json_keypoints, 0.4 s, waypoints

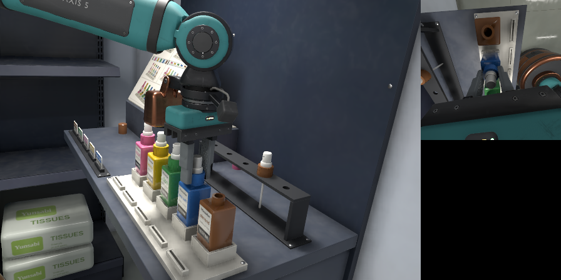R 726 -171 927, 0 0 -100, -84 -54 0, 31. Camera 650 -708 1165, 17 94 -31, 98 -15 9
{"arm": {"points": [725.9, -171.4, 1046.6, 747.3, -157.8, 926.6, 704.3, -185.1, 926.7]}}

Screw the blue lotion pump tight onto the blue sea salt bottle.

{"arm": {"points": [726.1, -171.6, 1044.1, 746.9, -181.1, 924.1, 704.9, -162.0, 924.1]}}
